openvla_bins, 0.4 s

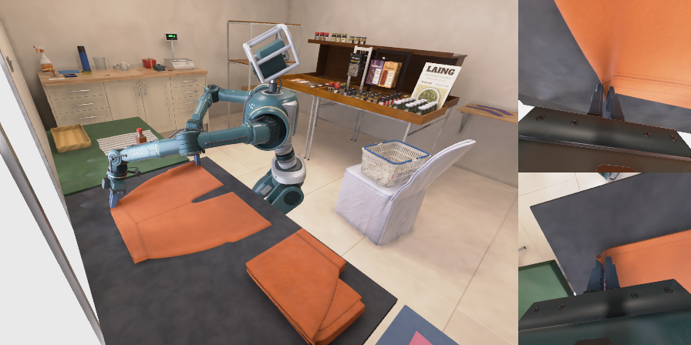R -333 -53 1351, -5 86 51, 64 42 -64, 4. L -599 128 1032, -30 91 30, 63 42 -65, 7. Base. Camera 1487, 5 -86 -51

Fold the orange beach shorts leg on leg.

136 112 108 135 126 133 15 132 120 119 133 124 135 9 128 128 128
